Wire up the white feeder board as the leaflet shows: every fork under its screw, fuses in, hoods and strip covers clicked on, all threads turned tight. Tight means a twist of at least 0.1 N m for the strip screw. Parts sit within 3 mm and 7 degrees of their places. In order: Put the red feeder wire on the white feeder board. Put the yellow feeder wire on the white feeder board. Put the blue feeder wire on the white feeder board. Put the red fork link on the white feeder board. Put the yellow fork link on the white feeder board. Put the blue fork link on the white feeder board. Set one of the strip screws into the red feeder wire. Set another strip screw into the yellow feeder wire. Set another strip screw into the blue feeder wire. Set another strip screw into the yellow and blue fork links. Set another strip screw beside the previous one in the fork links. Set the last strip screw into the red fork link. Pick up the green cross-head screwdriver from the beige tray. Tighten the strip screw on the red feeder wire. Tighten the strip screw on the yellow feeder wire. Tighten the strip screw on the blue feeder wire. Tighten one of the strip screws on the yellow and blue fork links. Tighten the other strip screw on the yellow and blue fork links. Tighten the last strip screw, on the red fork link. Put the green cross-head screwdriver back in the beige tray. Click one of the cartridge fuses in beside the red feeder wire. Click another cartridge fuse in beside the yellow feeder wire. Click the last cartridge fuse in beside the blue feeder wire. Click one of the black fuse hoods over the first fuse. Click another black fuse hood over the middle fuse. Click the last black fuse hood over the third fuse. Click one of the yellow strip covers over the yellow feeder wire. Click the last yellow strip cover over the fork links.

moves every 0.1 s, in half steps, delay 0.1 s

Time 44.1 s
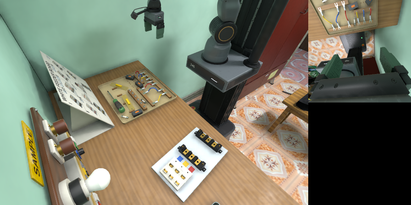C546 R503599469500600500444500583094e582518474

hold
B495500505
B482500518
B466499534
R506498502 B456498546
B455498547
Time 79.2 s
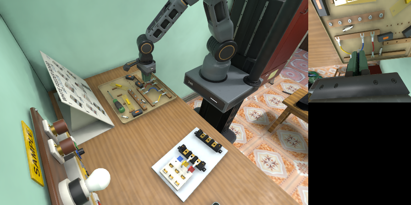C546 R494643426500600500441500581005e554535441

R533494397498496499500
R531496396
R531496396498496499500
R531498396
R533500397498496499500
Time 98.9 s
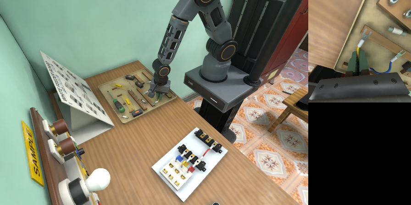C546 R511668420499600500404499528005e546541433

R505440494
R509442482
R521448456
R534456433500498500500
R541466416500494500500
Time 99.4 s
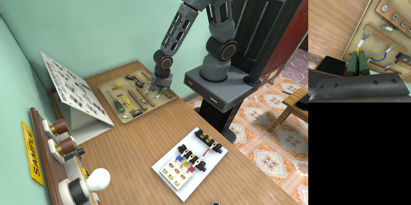C546 R514654415499600500404499529005e558534435

R543474407498494499500
R545482404498496499500
R548488404498496499500
R547494402498494499500
R545498404498494499500
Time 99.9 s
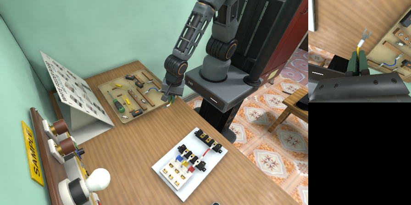C546 R525647392499600501403499524005e567533429

R545500404498494499500
R548502404
R547506402498496499500
R545510404498494499500
R545514404498494499500
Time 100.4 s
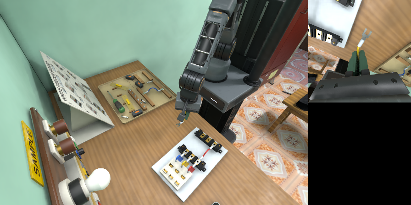C546 R538647367499600501402499520005e569536418

R544518405498494499500
R539524419
R530528437
R518534463
R506540485
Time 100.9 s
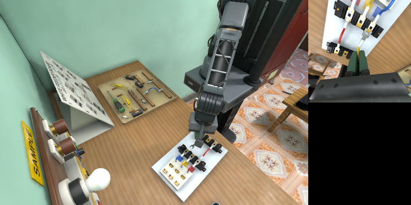C546 R549652346500600501401500516005e570544404

R501528496
hold
hold
hold
R499512502
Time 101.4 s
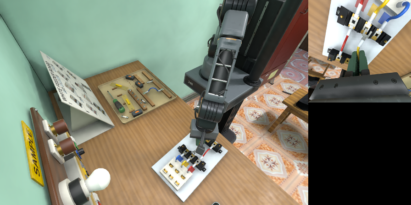C546 R550657343500600500401500516005e570547400

R499526502
R500532500
R500528500501498498500
R500516500
hold
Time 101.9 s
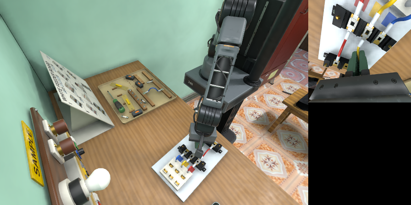C546 R550663344500600501401500515005e568550397

hold
hold
R500500500500500500511
hold
hold
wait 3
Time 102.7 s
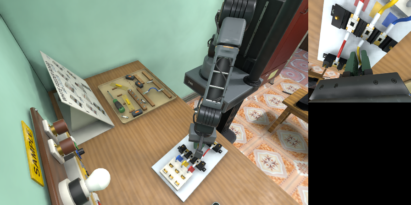C546 R550664343500600500401500515016e568550397

hold
hold
R499474502500500500506
R496452505500502500500
R486448525500504500500
R476460547500508500500
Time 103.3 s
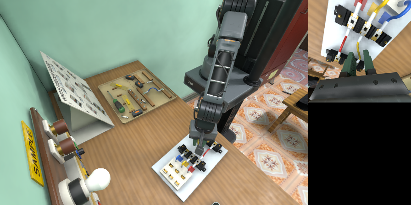C546 R549657344500600500401500516022e569548399

R464468571500524500500
R456474587500542500500
R449480597500552500500
R449486600500554500500
R449490600502554501500
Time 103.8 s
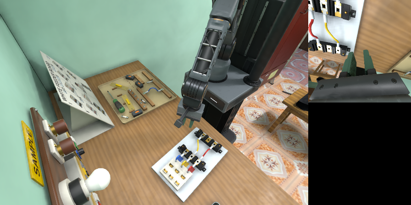C546 R538650365501600499411501546022e567539414

R449494600502552501500
R448496601503552500500
R449498600501554498500
R448500598502554501500
R447502600502554501500
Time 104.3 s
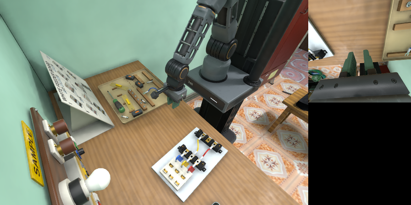C546 R525649391501600499443501582022e565534427

R449506600502552501500
R449510600502552501500
R447512600502554501500
R448514598502552501500
R450520595502546501500
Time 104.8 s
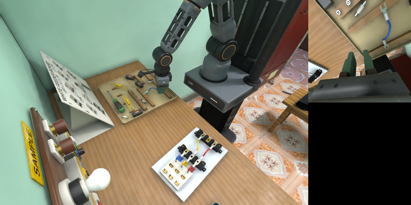C546 R511651417500600499488501599022e560534436

R453526588502536501500
R467534563503522500500
R481534535
R492522514
hold
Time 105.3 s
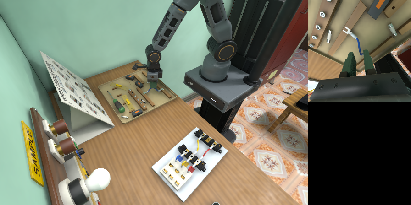C546 R502658434501600500510500600022e550538442

hold
hold
R497514500497500500500
R497524500497498500500
R497528500
R500524500
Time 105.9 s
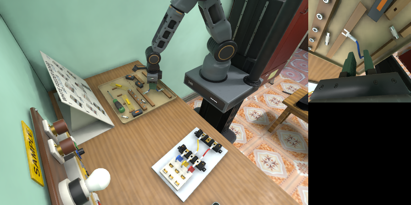C546 R502661434500600499509501600022e547539442

R500516500
hold
hold
R500498500500500500494
hold
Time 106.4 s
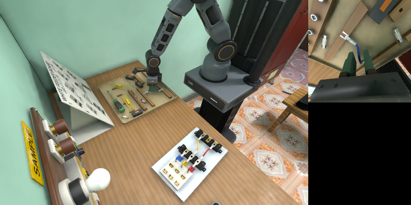C546 R502664434500600499509501600022e544541441

hold
R500500500500500500494
hold
R500500500500500500497
hold
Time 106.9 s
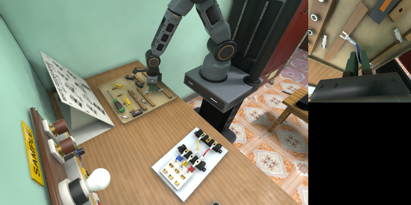C546 R502664434500600499509501600008e544541441

R500500500500500500497
hold
hold
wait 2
R501478498
R505456494
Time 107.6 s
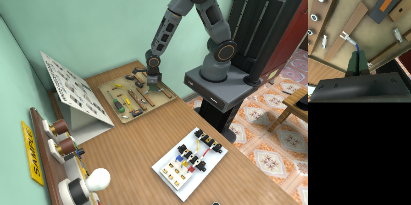C546 R502664434500600499509501600005e544541441

R514448475
R525456454
R535466431500498500500
R543474417500496500500
R547480408498494499500
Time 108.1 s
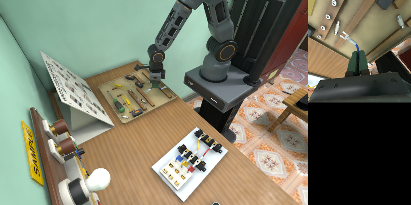C546 R507653425500600500508500600005e555535439

R549484406498494499500
R547488405498496499500
R547492405498496499500
R548494404498494499500
R550496405498494499500
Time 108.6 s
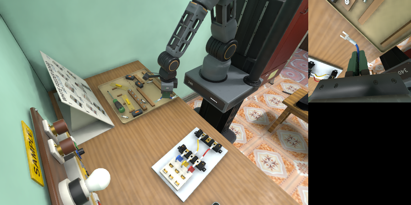C546 R519649401500600500504500600005e563533432

R550498405498496499500
R547500405498496499500
R547500405500494500500
R547502405500494500500
R548502404498496499500
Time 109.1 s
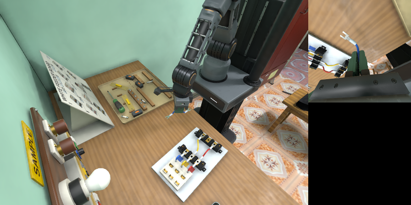C546 R533648376500600500499500600005e567535421

R548504404498496499500
R547504405498494499500
R547504408
R538506423
R528510443
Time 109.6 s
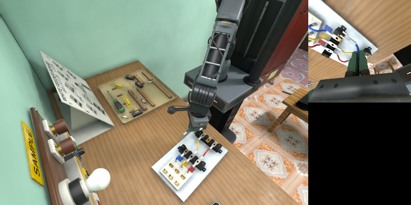C546 R545649351500600500495500600005e570541409

R514522468
R505534486500498500500
R501526496
hold
hold
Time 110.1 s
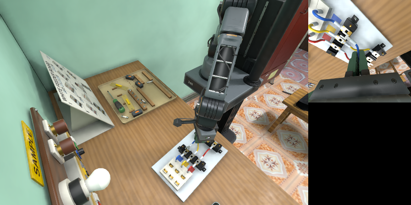C546 R550654343500600500494500600005e570546401

hold
hold
R500512503498500499500
R500526503
R500530503
R500524500
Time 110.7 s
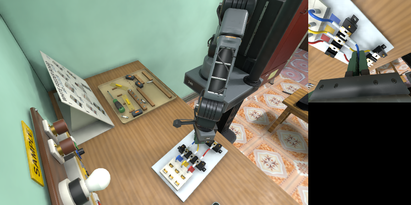C546 R550657344501600499494501600005e569547400

R500512500
hold
hold
R500500500500500500511
hold
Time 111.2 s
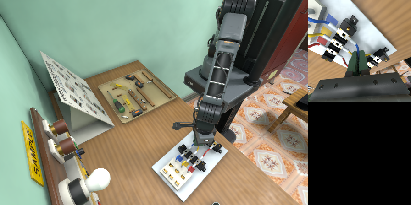C546 R550660344500600499494501600005e569548399

hold
hold
hold
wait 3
R498480503500500500506
R494460508
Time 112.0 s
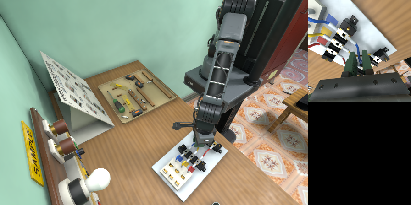C546 R550660344501600499494501600016e569548399

R478458526
R462472544500498500500
R443480562500494500500
R434482573500488500500
R428486578502486501500
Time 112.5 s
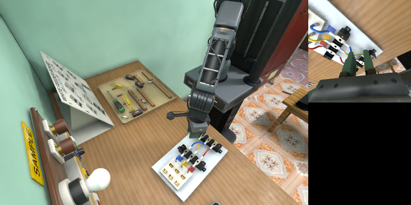C546 R542652352501600499492501600022e567542407

R427490580502484501500
R427492580502484501500
R429492580502486501500
R429496580502486501500
R427498580500484500500
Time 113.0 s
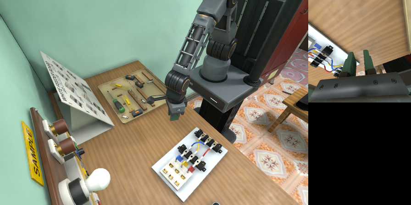C546 R523649373501600499478501598022e561538418

R427498580500484500500
R427500580502484501500
R427502580502486501500
R425504579502486501500
R427506580502484501500
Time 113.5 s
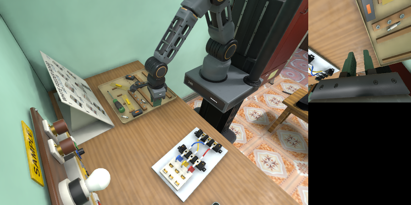C546 R504649393501600499465501594022e553539427

R427508580502484501500
R427510580502486501500
R427512580502486501500
R428516578502484501500
R428522578500484500500
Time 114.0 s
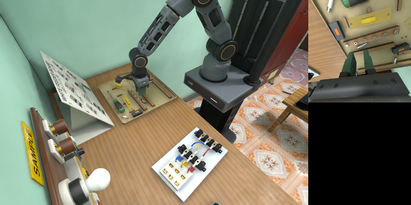C546 R484651414500600500453501588022e543543434

R432528574500488500500
R438534568502492501500
R456538547
R476538525
R490524510
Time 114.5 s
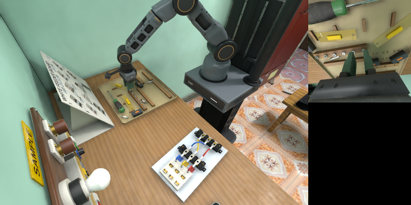C546 R468658432501600500445501583022e531552441

hold
hold
hold
R498512496499498502500
R498522496
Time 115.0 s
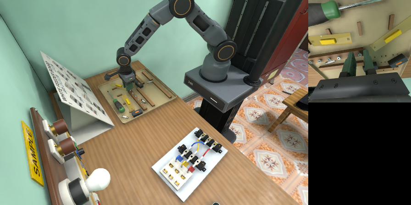C546 R467661433500600500445500583022e529554441

R500526497500498500500
R498522499
R500512500
hold
hold
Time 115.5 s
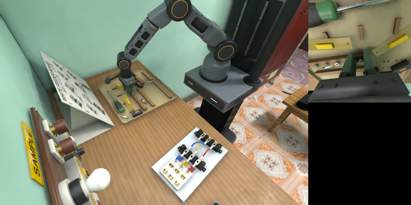C546 R466667432500600500443500582022e526557441

R500500500500500500494
hold
hold
hold
R500500500500500500495
hold
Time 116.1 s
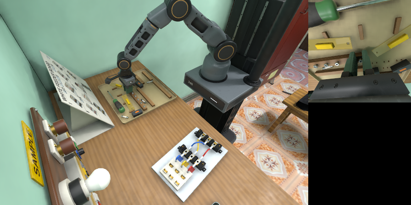C546 R467667432500600500443500582016e527557441

R500500500500500500497
hold
R500500500500500500497
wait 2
R501474498
R506448492
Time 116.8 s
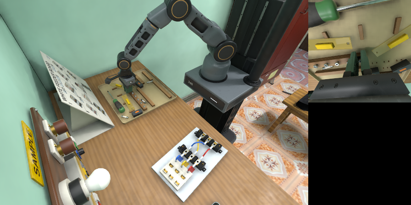C546 R467667432500600500443500582010e526557441

R519438472
R536444449
R549452429500498500500
R557460418
R562470412498496499500
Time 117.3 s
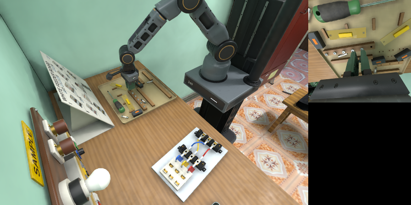C546 R473653423499600500443500582010e536547437

R563476410500496497500
R563482410500496497500
R563486410500496500500
R565488408500496500500
R566490407498496499500
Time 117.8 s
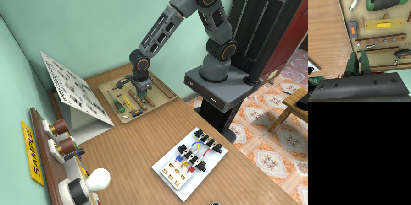C546 R490647400500600500440500580010e548541429

R565494408498496499500
R565498408498496499500
R563498407501496498500
R563500407501496498500
R564502406498496499500
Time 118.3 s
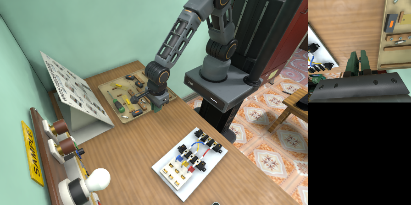C546 R508645376500600500438500578010e555540420

R565504408498496499500
R565506408498496499500
R563508407498496499500
R563508407498496499500
R563510407500496500500
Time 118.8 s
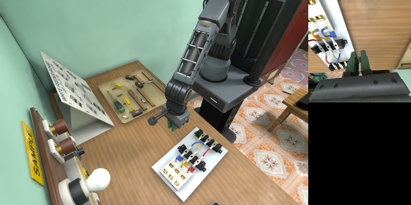C546 R525646351500600500435500576010e561544408

R563514407500496500500
R563518410
R554522423498498499500
R540524440
R524534465
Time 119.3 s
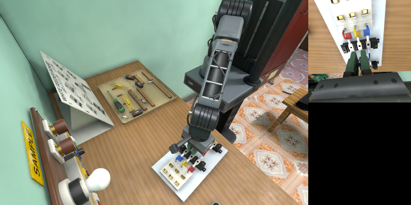C546 R542650329500600501433500574010e566553394

R509542484
R501530496
hold
hold
hold
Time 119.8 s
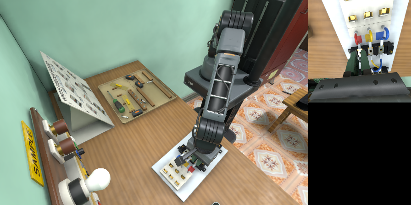C546 R545657324501600500433500574010e567558389

R499512502
R499522502499500502500
R499526502
R500520500
R500512500
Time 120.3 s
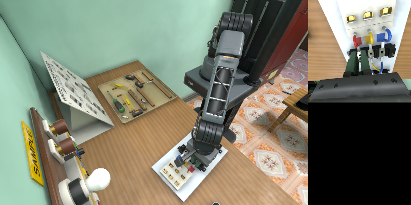C546 R545661324500600500433500574010e566560388

hold
hold
R500502500500500500508
hold
hold
hold
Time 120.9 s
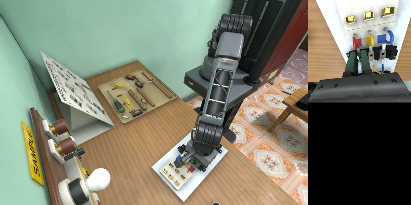C546 R545662324500600500432500574016e566560388

hold
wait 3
R500476500500500500504
R498452503
R487448520
R473464539
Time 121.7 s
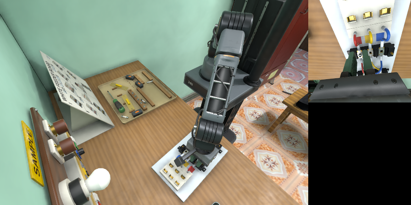C546 R545657324500600500432500574019e567558390

R454476563500502500500
R443480582500504500500
R437484590
R435488592503504500500
R435492592503504500500
